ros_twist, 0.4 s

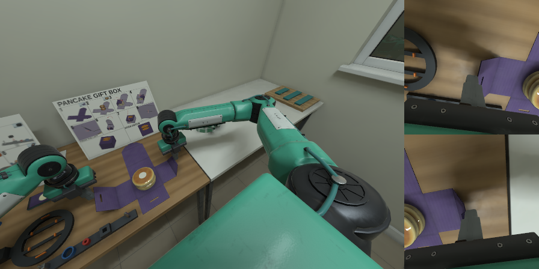R 512 -170 56, 0 0 -100, -1 -100 0, 0. L 519 168 75, 0 1 -100, 0 -100 -1, 0. Base. Camera 122 -47 571, 59 -42 -69, -58 -82 0

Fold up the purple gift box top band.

right_twist: {linear: {x: 0.000, y: 0.026, z: 0.012}, angular: {x: 0.00, y: 0.00, z: 0.00}}
right_gripper: {position: 0.000}
left_twist: {linear: {x: -0.001, y: -0.086, z: 0.043}, angular: {x: 0.00, y: 0.00, z: 0.00}}
left_gripper: {position: 0.000}
cmd_vel: {linear: {x: 0.000, y: 0.000}, angular: {z: 0.000}}
